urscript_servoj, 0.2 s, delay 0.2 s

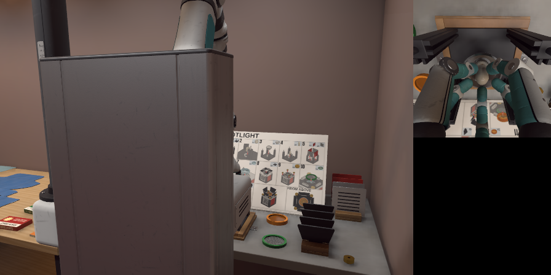R joints -7 22 130 0 28 -29, 454 49 891, 1 0 -100, 81 59 0, 33, tips 0 -24 146, 23 -7 146, 14 20 147, -14 19 146, -23 -7 146. Torso joints 703. Base. Camera -491 -257 1262, 92 35 -17, 36 -93 -1
servoj([-0.1247, 0.3869, 2.2658, -0.0081, 0.4823, -0.5015])
rq_move(202)
set_thumb([0.000, -0.024, 0.146])
set_index([0.023, -0.007, 0.146])
set_middle([0.014, 0.020, 0.147])
set_ring([-0.014, 0.019, 0.146])
set_little([-0.023, -0.007, 0.146])
set_torso([0.703])
set_base([0.000, 0.000, 0.0000])

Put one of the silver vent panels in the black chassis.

servoj([-0.0286, 0.2055, 2.2503, -0.0075, 0.6788, -0.5453])
rq_move(199)
set_thumb([0.000, -0.025, 0.146])
set_index([0.023, -0.008, 0.146])
set_middle([0.015, 0.021, 0.147])
set_ring([-0.015, 0.020, 0.146])
set_little([-0.023, -0.007, 0.147])
